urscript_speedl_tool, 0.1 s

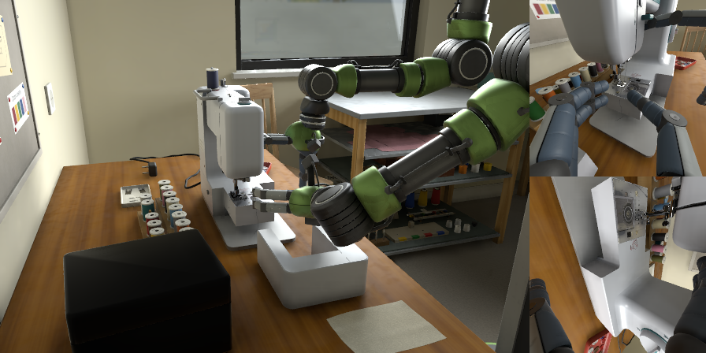R 11 334 944, -68 70 -21, -67 -71 -20, 126, tips 0 -103 127, 12 101 129, -12 102 129. L 3 326 800, -73 17 67, 69 17 71, 25, tips 0 22 145, 12 -21 146, -12 -21 146. Base. Camera 433, 0 34 94, 100 0 0

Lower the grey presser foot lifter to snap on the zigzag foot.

speedl(in_tool([0.003, -0.021, 0.015, 0.11, -0.01, -0.01]), a=5) # right
rq_move(0) # right
set_thumb([0.000, 0.000, 0.000]) # right
set_index([0.000, 0.000, 0.000]) # right
set_middle([0.000, 0.000, 0.000]) # right
speedl(in_tool([0.000, 0.000, 0.000, 0.00, 0.00, 0.00]), a=5) # left
rq_move(203) # left
set_thumb([0.000, 0.000, 0.000]) # left
set_index([0.000, 0.000, 0.000]) # left
set_middle([0.000, 0.000, 0.000]) # left
set_base([0.000, 0.000, 0.00])
